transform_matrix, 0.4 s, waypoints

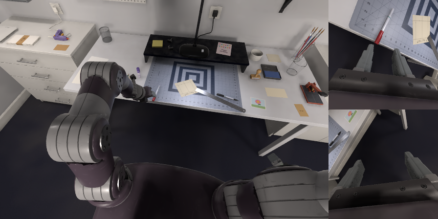R 235 -416 156, 64 -23 -73, -61 -74 -30, 94. L 546 187 92, 54 -24 -81, 19 -90 39, 44. Camera 11 11 786, 55 9 -83, 17 -99 0
right matrix: 0.469 -0.609 0.640 0.235 -0.636 -0.736 -0.233 -0.416 0.613 -0.297 -0.732 0.156; gripper: 0.094
left matrix: 0.823 0.185 0.538 0.546 0.358 -0.903 -0.238 0.187 0.441 0.388 -0.809 0.092; gripper: 0.044

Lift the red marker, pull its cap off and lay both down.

right matrix: 0.469 -0.608 0.640 0.235 -0.636 -0.736 -0.234 -0.416 0.613 -0.298 -0.732 0.156
left matrix: 0.820 -0.031 0.571 0.571 0.088 -0.980 -0.180 0.183 0.565 0.198 -0.801 0.077; gripper: 0.037
